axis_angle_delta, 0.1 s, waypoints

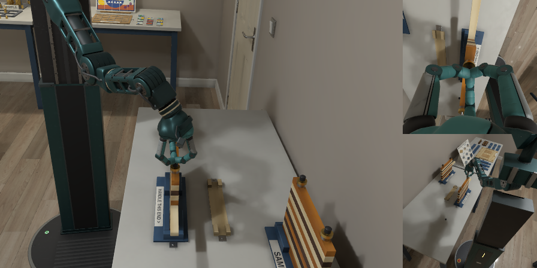R 560 341 249, 1 1 -100, -49 -87 -1, 0, tips 0 -6 135, 6 3 135, -6 4 135. Base. Camera 1448 205 864, -84 20 -50, 19 98 6

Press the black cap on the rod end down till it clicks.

position: 0.0 0.0 1.0; rotation: -0.52 0.85 0.03 0.7; thumb: 0.0 -0.3 -0.2; index: -0.2 -0.1 -0.5; middle: 0.2 -0.1 -0.4
base: 0.0 0.0 0.0
